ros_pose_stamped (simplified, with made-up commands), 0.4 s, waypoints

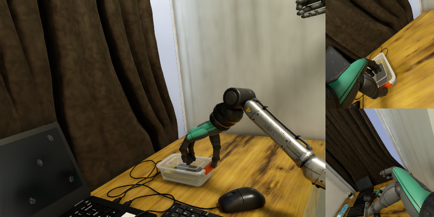R 410 97 449, -27 91 -31, 94 32 11, 96, tips 15 -12 123, 21 106 124, 4 106 125, -13 107 122, -28 104 102. L 491 458 58, 9 6 -99, -82 -57 -10, 51, tips 15 -15 125, 21 -81 124, 4 -82 124, -12 -79 122, -27 -81 109. Camera -152 773 368, 93 -31 -20, -34 -93 -13
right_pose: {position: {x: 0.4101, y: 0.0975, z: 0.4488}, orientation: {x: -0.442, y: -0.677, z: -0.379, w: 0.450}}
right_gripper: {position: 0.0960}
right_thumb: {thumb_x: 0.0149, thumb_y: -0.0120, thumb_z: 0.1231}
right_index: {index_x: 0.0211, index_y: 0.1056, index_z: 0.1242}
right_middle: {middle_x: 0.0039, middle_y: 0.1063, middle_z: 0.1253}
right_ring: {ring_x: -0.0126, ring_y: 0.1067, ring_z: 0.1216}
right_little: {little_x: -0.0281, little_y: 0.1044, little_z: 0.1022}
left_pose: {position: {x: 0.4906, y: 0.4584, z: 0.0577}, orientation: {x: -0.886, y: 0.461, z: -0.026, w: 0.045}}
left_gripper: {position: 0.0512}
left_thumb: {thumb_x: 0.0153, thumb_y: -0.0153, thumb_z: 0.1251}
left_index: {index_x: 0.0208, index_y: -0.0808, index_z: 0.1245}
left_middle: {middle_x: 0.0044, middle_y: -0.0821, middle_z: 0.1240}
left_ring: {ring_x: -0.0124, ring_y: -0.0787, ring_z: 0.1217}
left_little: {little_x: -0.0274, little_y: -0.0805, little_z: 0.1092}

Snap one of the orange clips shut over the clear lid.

right_pose: {position: {x: 0.4125, y: 0.0998, z: 0.4475}, orientation: {x: -0.443, y: -0.677, z: -0.377, w: 0.451}}
left_pose: {position: {x: 0.4862, y: 0.4564, z: 0.0468}, orientation: {x: -0.886, y: 0.462, z: -0.009, w: 0.019}}
left_gripper: {position: 0.0820}
left_thumb: {thumb_x: 0.0150, thumb_y: 0.0023, thumb_z: 0.1235}
left_index: {index_x: 0.0209, index_y: -0.0992, index_z: 0.1247}
left_middle: {middle_x: 0.0033, middle_y: -0.0975, middle_z: 0.1251}
left_ring: {ring_x: -0.0124, ring_y: -0.0949, ring_z: 0.1217}
left_little: {little_x: -0.0275, little_y: -0.0953, little_z: 0.1073}
